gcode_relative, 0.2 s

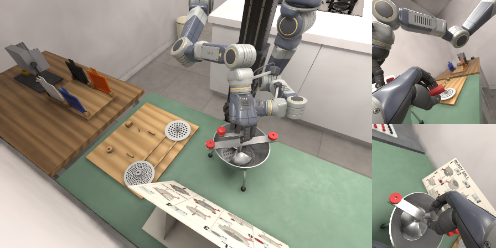R 512 248 204, 1 -1 -100, 74 67 0, 21, tips 15 29 124, 23 65 125, 7 64 125, -10 43 56, -22 41 51. L 388 137 143, 23 -71 -66, -52 49 -70, 17, tips 15 -31 124, 21 -64 126, 4 -63 125, -13 -62 122, -27 -61 109. Base. Camera 916 357 710, -49 -43 -76, -60 80 -5

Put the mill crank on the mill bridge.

T1 G91 G1 X5.3 Y3.6 Z11.5 A0.5 B0.2 C0.0 S34.5
T1 M100 (thumb) -0.2 -8.6 0.0
T1 M100 (index) 0.3 7.4 0.1
T1 M100 (middle) 0.4 9.8 0.1
T1 M100 (ring) 0.2 -2.4 4.3
T1 M100 (little) -0.4 -0.9 4.0
T2 G91 G1 X0.0 Y0.0 Z0.0 A0.0 B0.0 C0.0 S2.4
